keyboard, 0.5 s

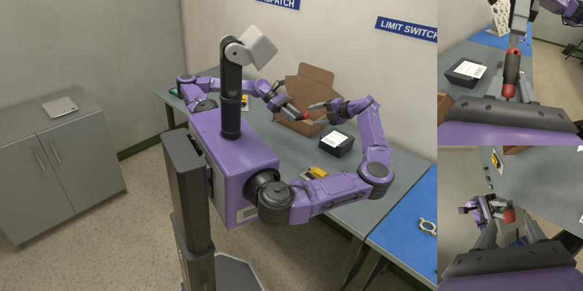R 383 677 1044, -64 51 58, 38 86 -33, 58. L 318 720 1100, 70 34 -63, -67 -1 -74, 31. Base. Camera 942, -1 62 78, 100 2 0

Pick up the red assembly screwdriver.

R> a23 f16 w20 k1 L> r1 x31
